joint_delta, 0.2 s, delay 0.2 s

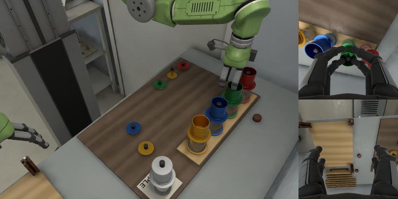R joints 22 -41 66 91 115 154 2, 344 -304 214, 0 0 -100, 0 100 0, 126, tips 18 -74 147, 18 74 147, -18 74 147, -18 -74 147. L joints 13 17 26 63 131 133 44, 561 310 165, 0 0 -100, -28 96 0, 16, tips 18 16 147, 18 -16 147, -18 -16 146, -18 16 146. Torso joints 847. Base. Camera 786 -260 702, -50 46 -73, 72 70 -5

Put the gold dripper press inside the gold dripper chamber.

R501498500502500500499500 L512419593544423607411505t500503500i500497500m500497500r500502500 B500500500
